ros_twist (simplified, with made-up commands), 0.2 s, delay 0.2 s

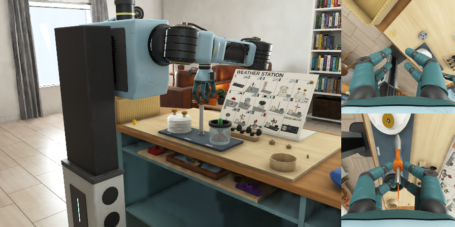R 427 -12 1039, -1 0 -100, 100 0 -1, 14, tips 18 -15 129, 19 15 129, -19 6 127, -19 -6 127. L 369 356 1190, 0 0 -100, 73 -68 0, 27, tips 19 22 131, 19 -21 131, -19 -22 131, -19 22 131. Base. Camera -542 -847 1292, 66 71 -23, 73 -68 -2

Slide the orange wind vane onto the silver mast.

right_twist: {linear: {x: 0.000, y: 0.000, z: 0.000}, angular: {x: 0.00, y: 0.00, z: 0.00}}
right_gripper: {position: 0.000}
right_thumb: {thumb_x: 0.001, thumb_y: -0.026, thumb_z: 0.016}
right_index: {index_x: 0.000, index_y: 0.037, index_z: 0.037}
right_middle: {middle_x: 0.000, middle_y: 0.028, middle_z: 0.025}
right_ring: {ring_x: 0.000, ring_y: -0.028, ring_z: 0.025}
left_twist: {linear: {x: -0.006, y: 0.003, z: -0.041}, angular: {x: 0.00, y: 0.00, z: 0.00}}
left_gripper: {position: 0.028}
left_thumb: {thumb_x: 0.000, thumb_y: 0.000, thumb_z: 0.000}
left_index: {index_x: 0.000, index_y: 0.000, index_z: 0.000}
left_middle: {middle_x: 0.000, middle_y: 0.000, middle_z: 0.000}
left_ring: {ring_x: 0.000, ring_y: 0.000, ring_z: 0.000}
cmd_vel: {linear: {x: 0.000, y: 0.000}, angular: {z: 0.00}}
